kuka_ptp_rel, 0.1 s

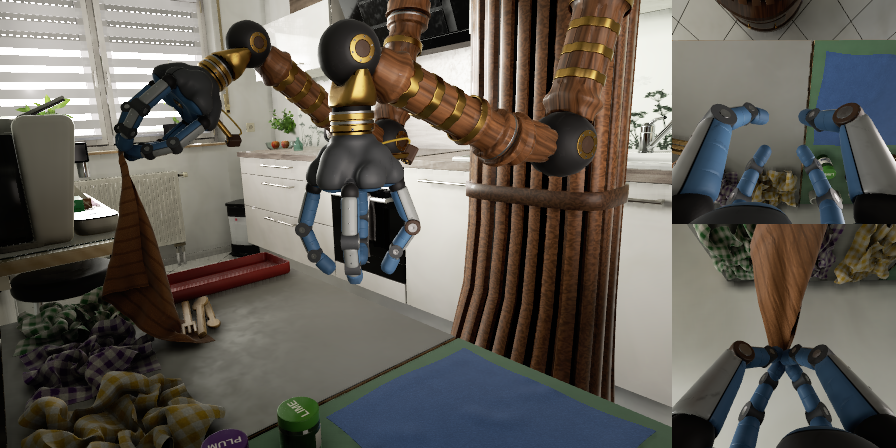R joints -17 14 11 112 -7 -71 -40, 825 -170 1078, 80 -1 -59, 43 70 57, 7, tips 0 -14 177, 7 -2 174, 1 13 175, -10 1 175. L joints -5 13 -8 103 2 -116 -32, 614 141 903, 0 0 -100, -70 71 0, 64, tips 0 42 179, 42 0 179, 0 -42 179, -42 0 179. Torso joints 493. Base. Camera 1007 630 1100, -58 -79 -22, -80 60 -5

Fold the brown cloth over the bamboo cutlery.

R: PTP_REL {A1 -0.06, A2 0.02, A3 -0.05, A4 0.06, A5 -0.01, A6 0.32, A7 0.19}
R: GRIP(0.0)
L: GRIP(64.7)
